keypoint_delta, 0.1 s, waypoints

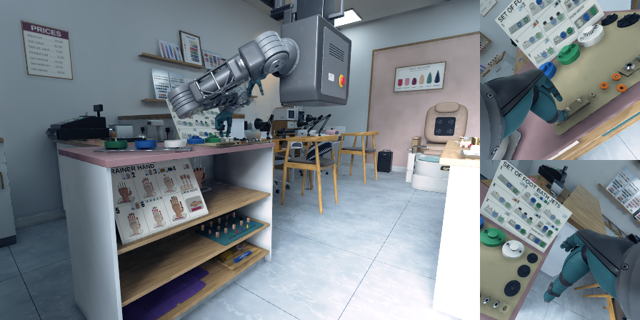R 96 -185 1611, 0 100 0, -76 0 65, 96, tips 15 -12 123, 21 106 124, 4 106 125, -13 107 122. L -79 56 1267, -1 100 -1, 69 0 -72, 14, tips 15 -27 125, 15 -67 125, 7 -44 74, -10 -40 66. Base. Camera 916, 0 15 99, 100 0 0

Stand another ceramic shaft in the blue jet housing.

R500500500 L499510503503500496497500503t500501499i500500499m500500500r500500500 B499500500
